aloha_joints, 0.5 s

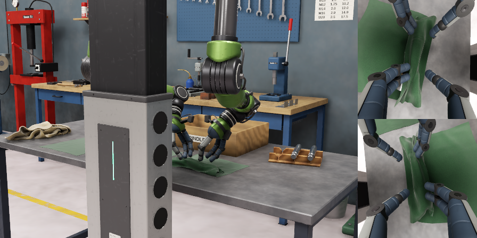R joints -16 -18 94 40 -112 20, 234 -44 54, -6 44 -90, 98 -14 -13, 30, tips 0 -24 146, 12 23 147, -12 23 147. L joints -17 -18 93 36 -113 14, 232 52 47, -6 -42 -90, -99 -5 9, 30, tips 0 24 146, 12 -23 147, -12 -22 147. Torso joints 840. Base. Camera -1058 -889 458, 79 59 -17, 60 -80 0
[-0.291, -0.306, 1.630, 0.623, -1.965, 0.248, 0.24, 0.000, 0.024, 0.146, 0.012, -0.023, 0.147, -0.012, -0.022, 0.147, -0.281, -0.310, 1.640, 0.702, -1.949, 0.342, 0.24, 0.000, -0.024, 0.146, 0.012, 0.023, 0.147, -0.012, 0.023, 0.147, 0.840, 0.000, 0.000, 0.000]

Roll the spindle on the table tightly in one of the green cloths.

[-0.281, -0.261, 1.586, 0.617, -1.971, 0.241, 0.24, 0.000, 0.024, 0.146, 0.012, -0.023, 0.147, -0.012, -0.024, 0.147, -0.284, -0.297, 1.602, 0.693, -1.932, 0.330, 0.24, 0.000, -0.024, 0.146, 0.012, 0.023, 0.147, -0.012, 0.023, 0.146, 0.839, 0.000, 0.000, 0.000]
